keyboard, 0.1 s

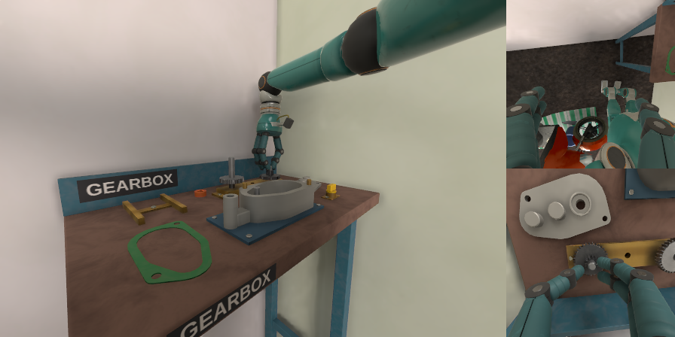R 48 89 600, -1 100 -10, -73 -8 -68, 18, tips 0 -18 145, 12 17 147, -12 17 147. L -425 -196 -54, 0 100 0, 82 0 57, 126, tips 0 75 145, 12 -74 147, -12 -74 147. Base. Head -34 10. Camera 149, 0 17 99, 100 0 0

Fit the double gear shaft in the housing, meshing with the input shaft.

R> x9 thumb 0 1 0 index 0 -2 0 middle 0 -2 0
